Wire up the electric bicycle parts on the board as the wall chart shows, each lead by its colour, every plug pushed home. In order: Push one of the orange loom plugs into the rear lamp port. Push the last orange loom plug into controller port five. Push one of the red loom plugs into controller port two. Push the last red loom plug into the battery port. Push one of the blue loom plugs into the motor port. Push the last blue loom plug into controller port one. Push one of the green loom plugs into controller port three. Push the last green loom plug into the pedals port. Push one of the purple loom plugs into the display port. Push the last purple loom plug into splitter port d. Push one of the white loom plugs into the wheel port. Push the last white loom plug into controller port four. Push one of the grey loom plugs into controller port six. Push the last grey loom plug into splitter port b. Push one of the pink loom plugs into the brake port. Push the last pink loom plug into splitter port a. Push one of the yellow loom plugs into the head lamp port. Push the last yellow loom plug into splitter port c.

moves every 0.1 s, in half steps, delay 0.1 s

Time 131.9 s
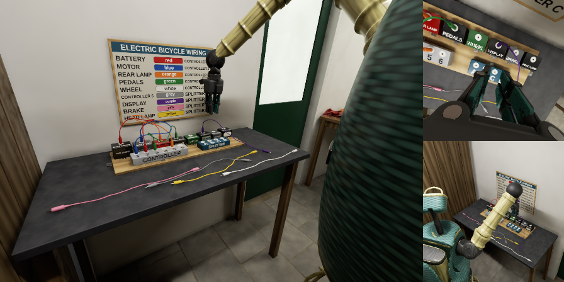C522 R505548480502600506580495559021e592416443

R553484428472492473500e515504507
R561500434472490473508e508510512
R569512443471490470500e507518518
R578522461471492470500e506526525
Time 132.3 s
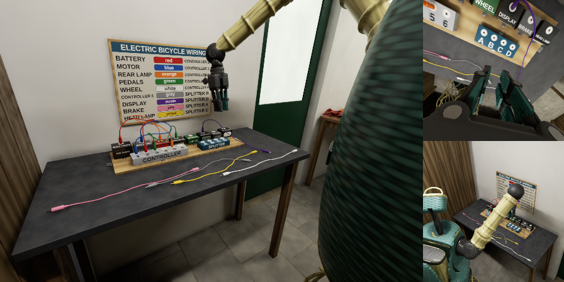C522 R517545466521597487575492566026e596417444

R583532480473492471500e505534531
R584538497472492473500
R584540507472492473500
R583542515473492471500
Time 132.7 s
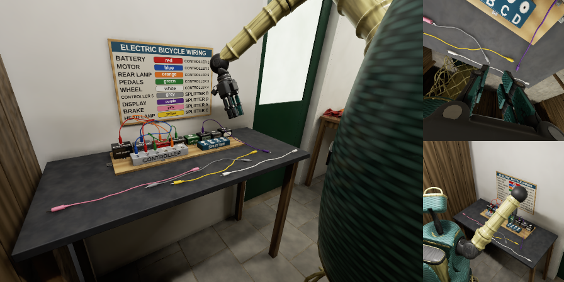C522 R532551462539588473570491571029e597422450

R582544519473490471500e487554540
R582546521473490471500e487558540
R584548521474492473500
R582550521474492473500
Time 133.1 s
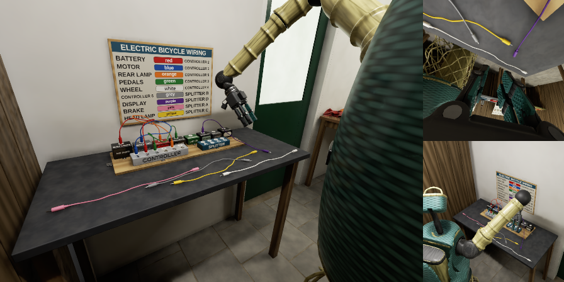C522 R549560466557572460564493577029e596433458

R576552518474490473500
R568560516474490473500e463576534
R560570517474490473500e457586535
R546574514480492476500e454586530
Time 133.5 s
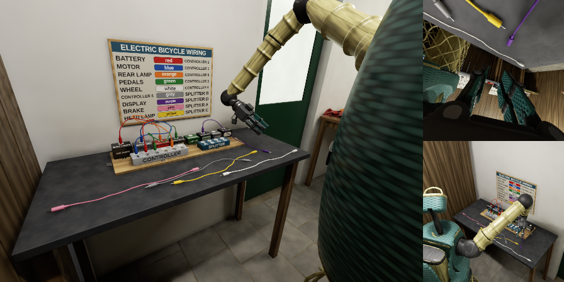C522 R567573470573548451557498582029e588452467

R527568507485494483500
R510554500492496490500
R502538498
R500522498
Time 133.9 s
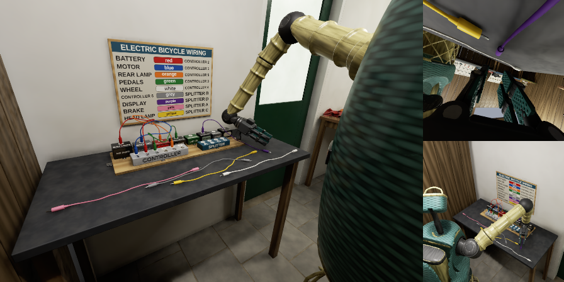C522 R572585472579534449554500584029e582463470

hold
R500500500500500500500
hold
hold
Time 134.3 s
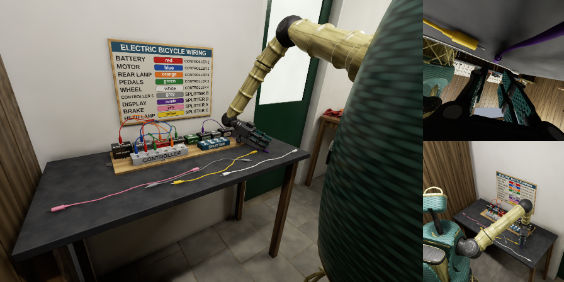C522 R572588472579534449554500584029e580465470

hold
R495510495500502500489
R491520494
R492524497
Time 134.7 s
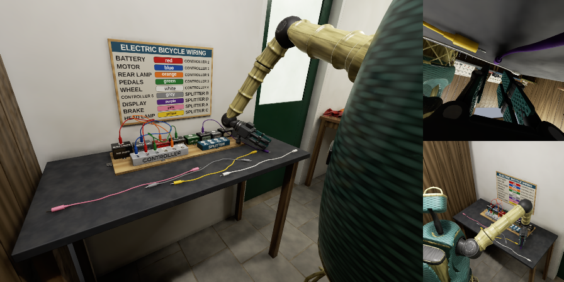C522 R572590472579534449555500584020e580466470

R496520497502500500500e499516504
R500516498e503514505
R502510498e499512504
R498506500e498506502
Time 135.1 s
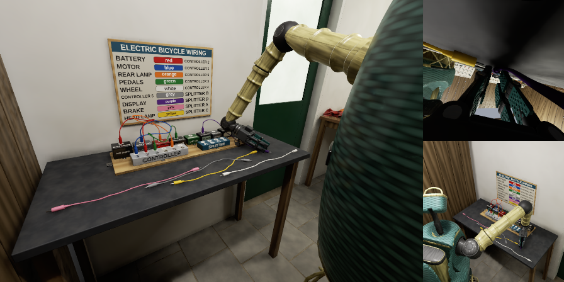C522 R571594472579534449555500584018e578470471

R498502498e500500500
R498502498500500502481
hold
hold
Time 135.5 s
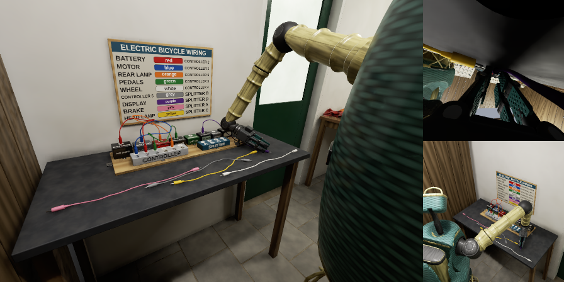C522 R571594472579534449555500584012e578470471

R498502498
hold
hold
R498486498
R496468497502502502500
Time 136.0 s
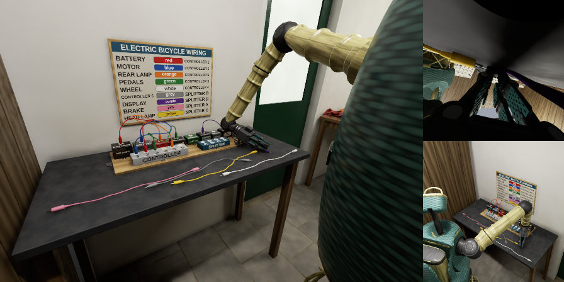C522 R571594472579534449554499584011e578471471

R490446498508504510500
R480436496517504517500
R468442494522506522500e550422482
R460456495524508525500e550434482
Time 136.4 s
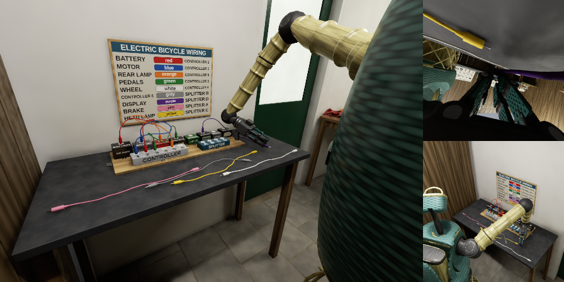C522 R569585472575543450556498583011e583459469

R456470496526510525500e544442481
R456478494526510525500e540446481
R453482492528510527500e538450482
R453486492528510527500e536456482
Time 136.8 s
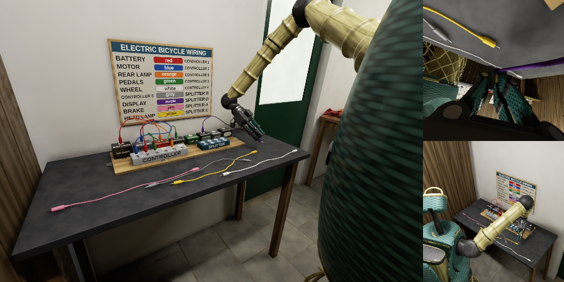C522 R560578471562565456562494578011e593446465

R455490492528508527500
R455494492526508527500
R455494492526508527500
R455494492528508527500
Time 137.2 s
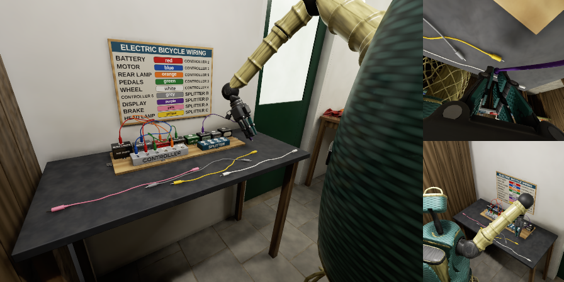C522 R551576469545583468568491573011e599437461

R454496494528510527500e520464479
R456498496526510527500
R458500499525508529500
R459502503528508527500
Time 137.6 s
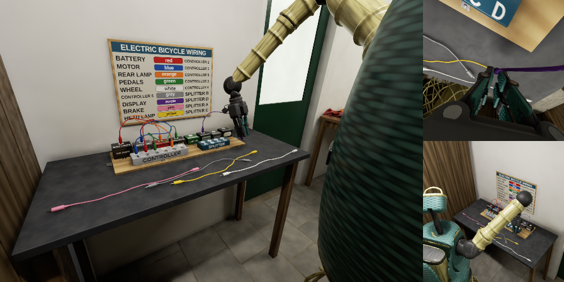C522 R541576468526595483575491566011e601430456

R460500507528508527500
R461502511528508527500
R468504521528508527500e455462457
R473508528526508527500
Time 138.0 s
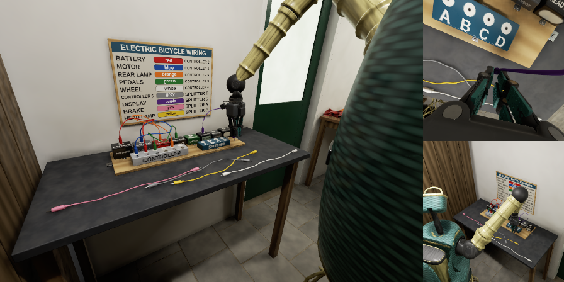C522 R532576470506600502580494560011e597421449

R479506527522508522500
R486506524519506518500e408470437
R488504522520506516500e387476427
R483506529516504515500e373488425
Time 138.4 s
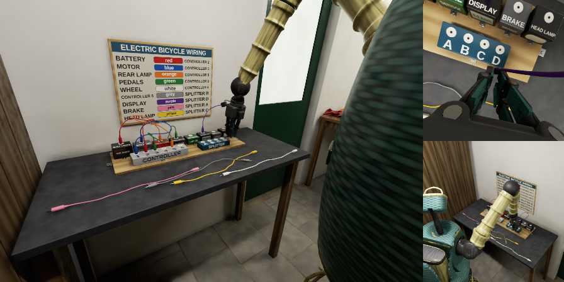C522 R527578476488597521584498554011e576413434

R475506540512504512500
R474504542509502508500
R484500532
R495498517
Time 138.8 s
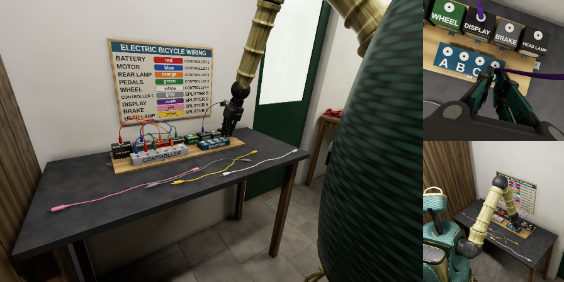C522 R523579483482594528585501552011e561414427

R499498506
hold
hold
hold
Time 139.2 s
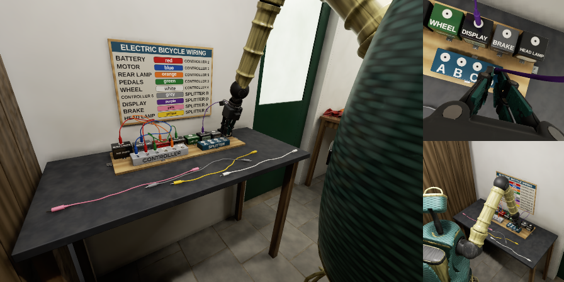C522 R522578485481594528585501553011e562415428

hold
hold
hold
hold
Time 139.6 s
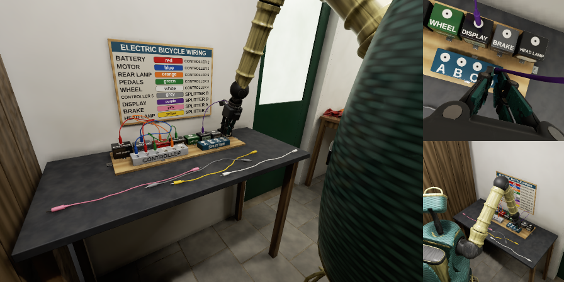C522 R522579485481594528585501553011e562415428

R500502498502502500500
R498506498504502499500
R497508495504500499500
R497508495504500499500
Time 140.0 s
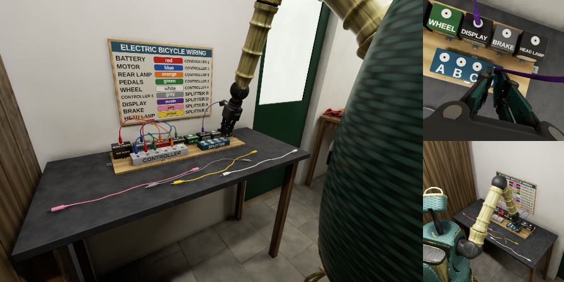C522 R522579485482594530585500552011e556416425

R500508498504500501500e436516460
R500510498e454514474
R498512498e473514489
R500512500e481512495
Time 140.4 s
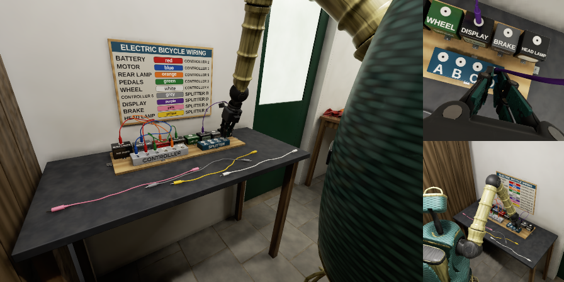C522 R522581485481593532585499552011e545418418

R502512500e486512500
R502514500e484512499
R500516500e484514499
R502516500e484514499
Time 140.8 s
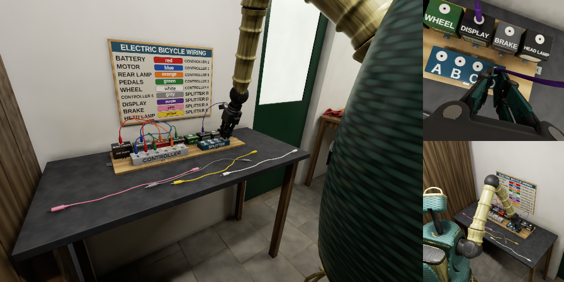C522 R521583485481593532585499552011e541421417

R502518500e487514504
R502522500e490516508
R502524500e492516511
R502522500e494514511
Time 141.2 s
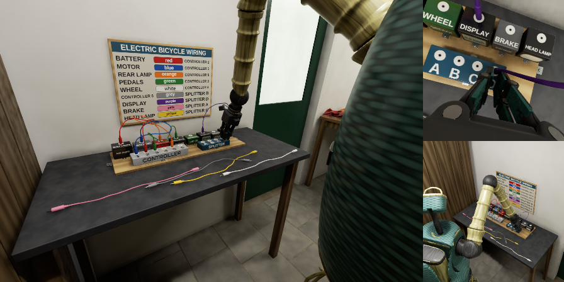C522 R521585485480592533585499552011e536423415

R500500500498500498500
hold
hold
hold
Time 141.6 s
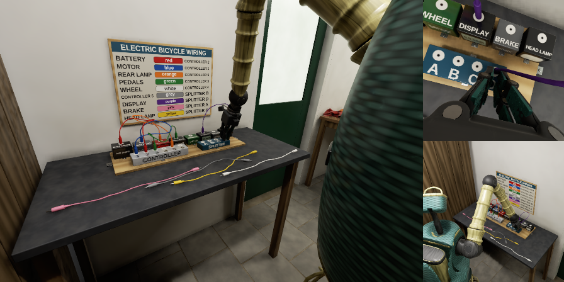C522 R521585485482593533585498552011e537422415

hold
hold
R502498498498502500500
R502496498
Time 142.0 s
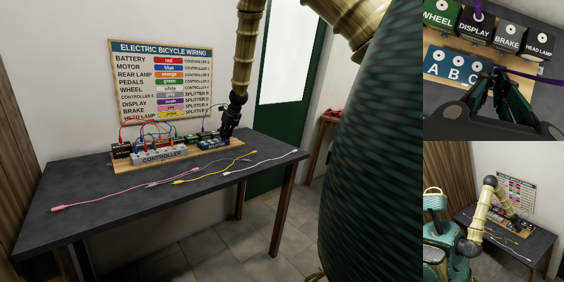C522 R521585485481593533585499552011e537423415

hold
R502496498500500498500
hold
hold
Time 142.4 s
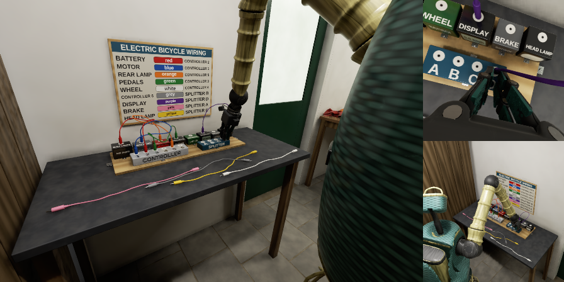C522 R521585485482593532586499552011e539422416

R500498500
hold
hold
hold
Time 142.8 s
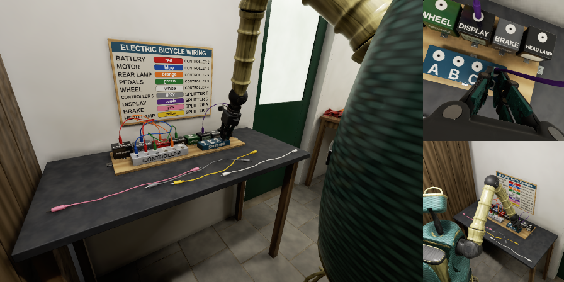C522 R521585485482593532586499552011e540422417

hold
hold
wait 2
R500500500500500500510
hold
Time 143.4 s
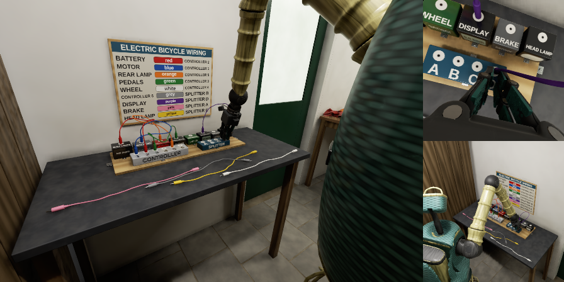C522 R521585485482593532585499552011e540422417

hold
hold
hold
R503488494
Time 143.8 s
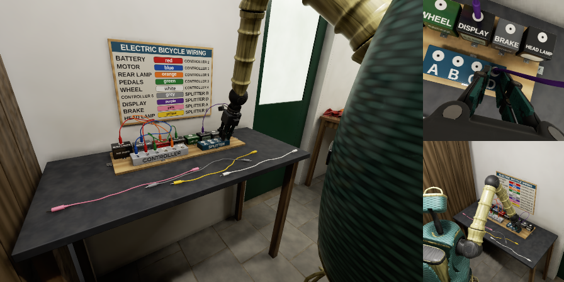C522 R521585485482593532585499552021e540422417

R508474491
R511450484498502502500
R513430474494504501500
R513428474491506503500
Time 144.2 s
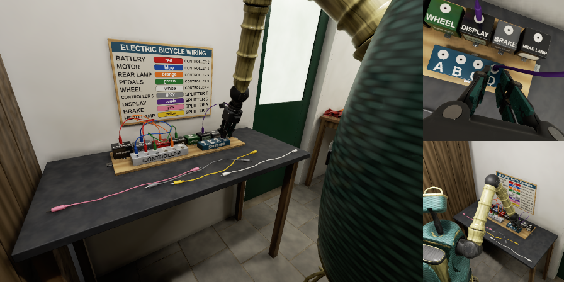C522 R523579483482593532586499551021e547416417

R510448479487508504500e676468572
R503464482483510503500e661492575
R499468484481512503500e639504563
R502460476477516506500e638512555
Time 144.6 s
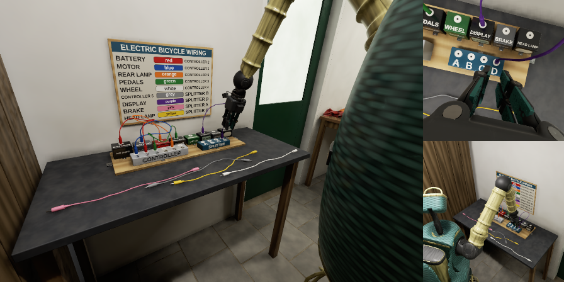C522 R525567478482595523589506545021e587407432

R504452466472518507500e649520555
R506456456470520507500e634528548
R502466452468522507500e611532540
R499478449468522507500e585534535
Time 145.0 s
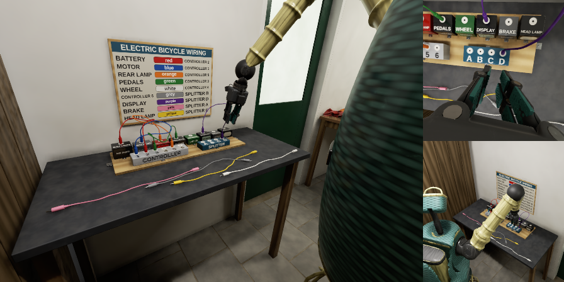C522 R526558470479598507594518529021e614412441

R495488446468520509508e569538535
R498496445468520509500e559540533
R498504445468522507500e553544534
R495508446468522507500e549546535
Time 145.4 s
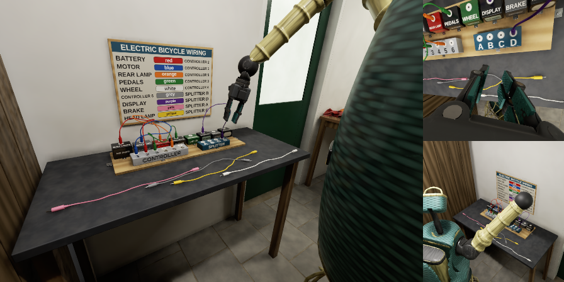C522 R525555460474596491596527512029e625417446

R495510446468522507500e547550535
R497510449468520509500e545552534
R497512449468520509500e544556536
R497516451468522509500e542560536
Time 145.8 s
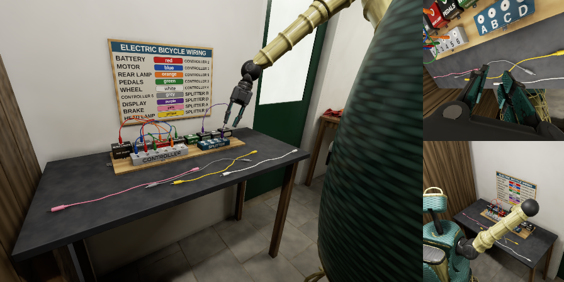C522 R524557449466591474594532490029e634427452

R497518451468522507500e541564534
R497518451468522507500e543568532
R497518451468522509500e543572532
R498518453468520509500
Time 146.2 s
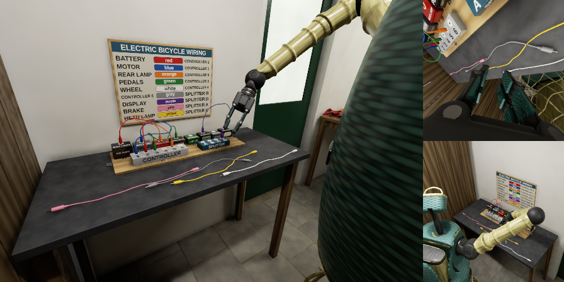C522 R523561438457581461589532467029e642439459

R498520455468520509500
R498522455470522507500
R498522455470522507500
R498524453470522509500
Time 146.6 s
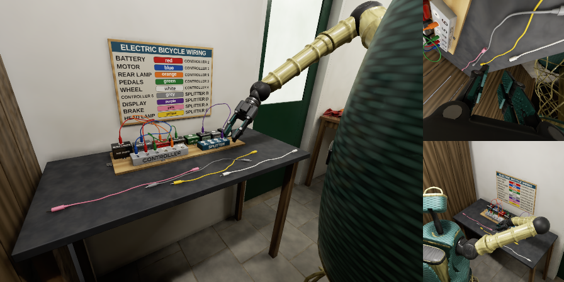C522 R523565428445568452580527447029e651455465

R499528457468522509500
R501532460468520509500
R500534464470520509500
R501534470475518506500
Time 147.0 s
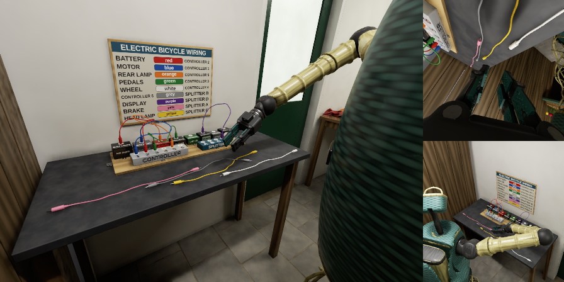C522 R522571418434553447570517430029e660476470

R502530478481514505500e524570502
R501526484483512505500e520560500
R500526488485512503500e519560497
R502528490487510504500e514550499
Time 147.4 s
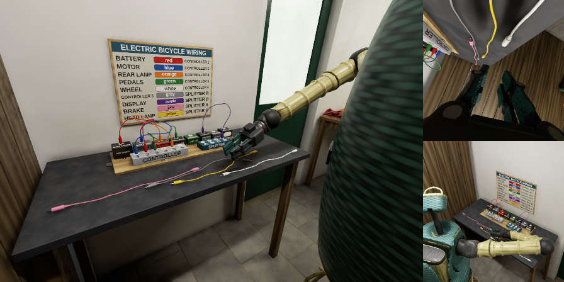C522 R522578413425541447560506420029e666496470

R503532494489508502500e506544499
R501534496491506503500e506540501
R501532496491506503500e502532502
R502528498e495520503
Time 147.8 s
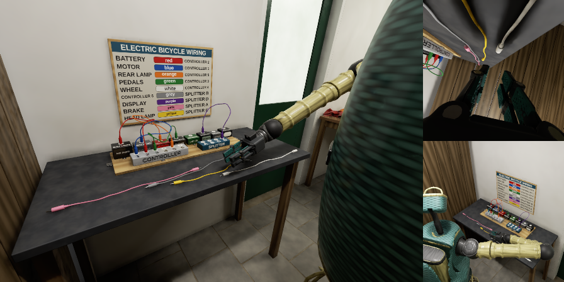C522 R522584412422536449556501417029e667503470

R500522500e493510505
Re495504503
hold
R500498498
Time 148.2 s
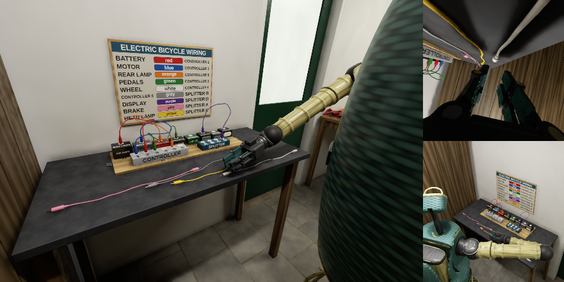C522 R522589412421534449554500416029e666506471

hold
hold
R493512503500500500489
R489524506
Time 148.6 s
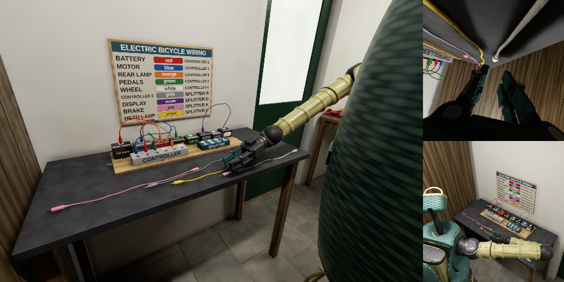C522 R522589411421534449554500416029e666506471

R491528505
R496524501
R500516498
R500510498
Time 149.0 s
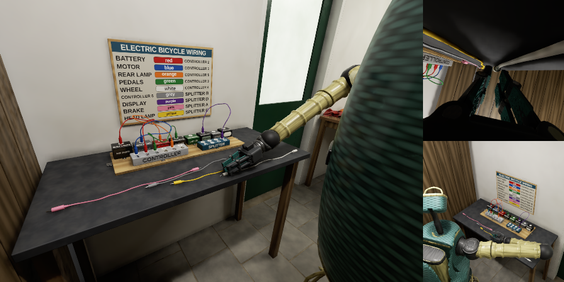C522 R521595412421534449554500416018e662509472

R500506500
hold
R500502500502500498500
hold
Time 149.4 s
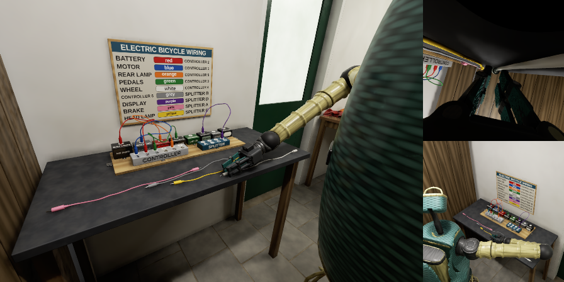C522 R521595412421534449554500416018e662509472

R500502500500500500481
R500502500500500500500
hold
hold
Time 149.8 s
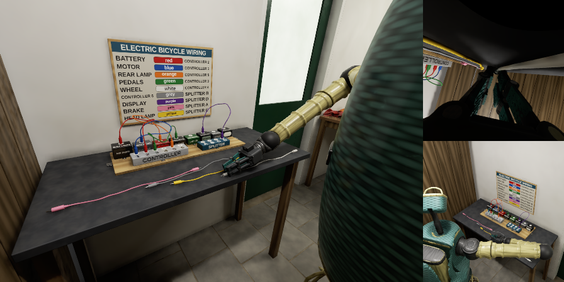C522 R521595412421534449554500416012e662509472

hold
hold
R500486502
R500470500502500498500
R498462498506496499500
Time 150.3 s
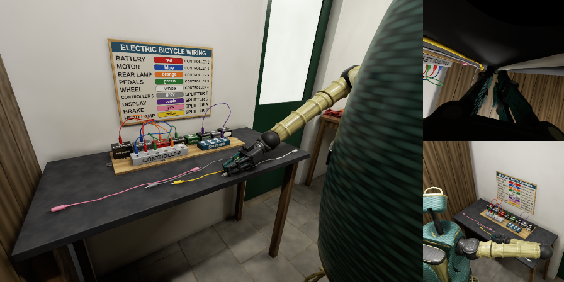C522 R521593413421534449554500416011e663507472

R498466500509492497500
R498470502511492498500
R498470502511492498500e492460501
R500470500511492498500
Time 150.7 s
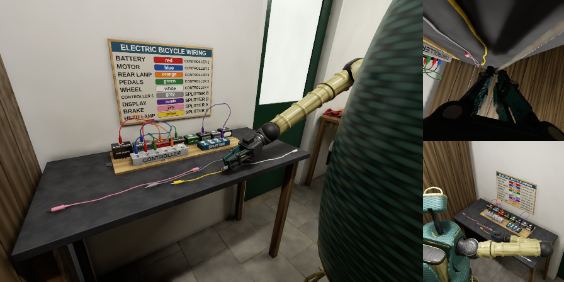C522 R521587413423538448558504418011e662500472

R502472502513490496500
R503476507515488497500
R505478509515488495500
R508478512517486495500
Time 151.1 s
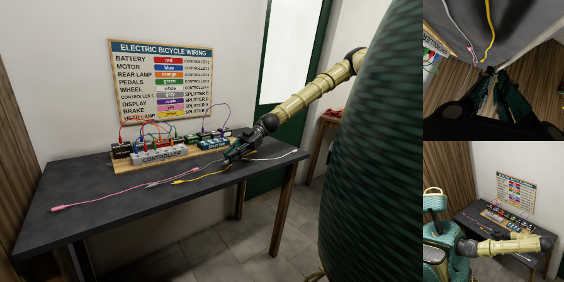C522 R522581414428545447563510423011e660489472

R513482521523482494500
R515486529530478493500
R507490538532478491500
R497492540532478491500
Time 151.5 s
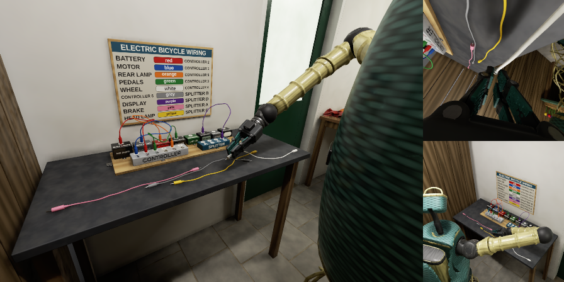C522 R525577419437556447573520434011e653470470

R487494538532476491500
R479496537532476491500
R473496536532478491500
R471496536532478491500
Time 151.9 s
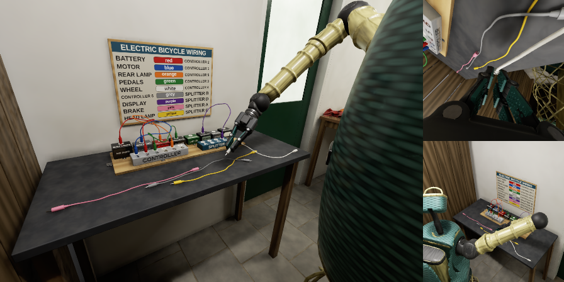C522 R522576429450573453585529456011e632446465

R472496532532478493500
R472496532532478493500
R472496532532478491500e409440462
R470496531532476491500e408442457
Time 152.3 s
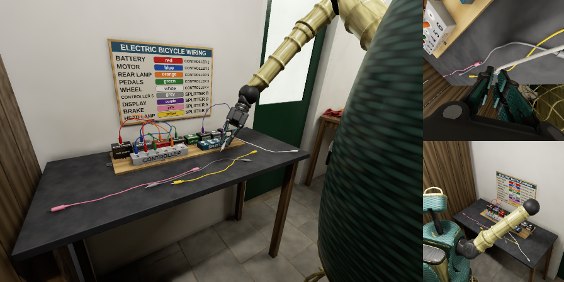C522 R517575435460584462591532475011e617435460

R470498529532478493500e405446453
R472500530532478493500
R472500530532478493500
R472500530532478491500
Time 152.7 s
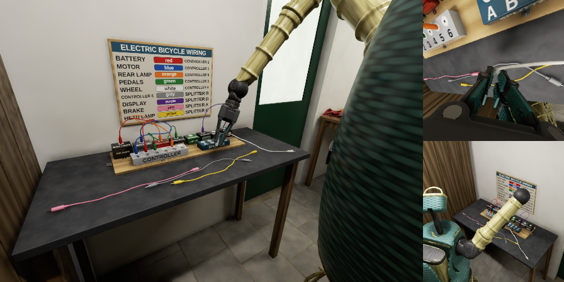C522 R510575443472593479596529501011e593421448

R472500530532478491500
R472500530532478493500
R475502528532478493500
R474502530532478493500
